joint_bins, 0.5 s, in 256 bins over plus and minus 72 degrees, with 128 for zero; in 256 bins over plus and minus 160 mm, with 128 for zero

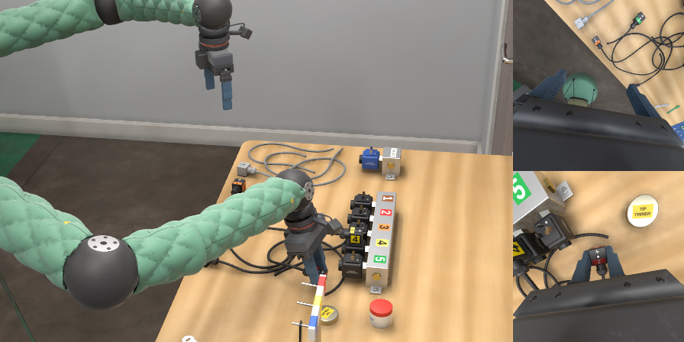R joints 84 66 -96 98 70 -76 85, 805 -530 38, 19 -18 -97, -75 -66 -3, 27. L joints 92 16 -77 94 -88 103 -102, 745 -113 294, 0 0 -100, 0 -100 0, 110. Torso joints 624. Camera 204 -1808 1148, 30 80 -52, 93 -37 -4

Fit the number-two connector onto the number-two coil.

137 120 130 123 131 120 118 0 128 128 128 128 128 128 128 255 128
